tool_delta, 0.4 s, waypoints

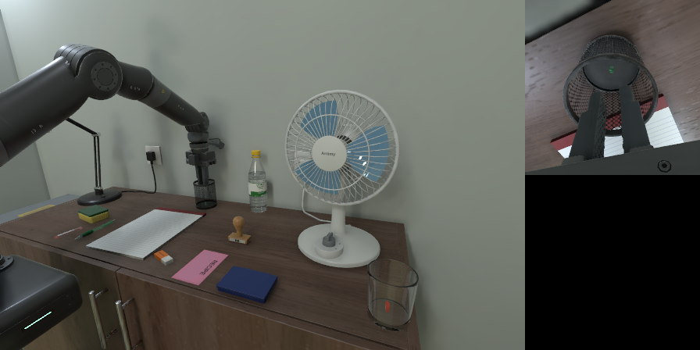R -235 288 972, 0 100 0, 84 0 -55, 16. Camera 383, -1 27 96, 100 4 0

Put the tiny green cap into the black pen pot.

R475500429500500500540
